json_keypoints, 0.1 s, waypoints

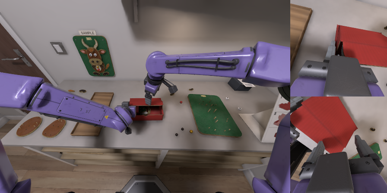R 501 -41 202, 24 1 -97, 86 -47 21, 94. L 489 94 119, 79 0 -62, 0 -100 0, 22. Base. Head 0 45. Camera 131 0 563, 71 0 -71, 0 -100 0
{"right": {"points": [472.3, -41.7, 318.9, 452.1, -13.8, 190.7, 549.7, -67.5, 214.1]}, "left": {"points": [394.2, 93.4, 193.5, 488.5, 72.8, 119.3, 488.5, 114.5, 119.4]}, "base": [0.0, 0.0, 0.000], "head": [0.000, 0.786]}

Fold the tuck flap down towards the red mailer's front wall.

{"right": {"points": [472.5, -41.7, 318.4, 452.3, -13.9, 190.1, 549.9, -67.5, 213.7]}, "left": {"points": [384.4, 93.9, 204.2, 477.8, 72.8, 128.8, 477.8, 114.5, 128.7]}, "base": [-0.1, 0.0, -0.001], "head": [0.005, 0.785]}
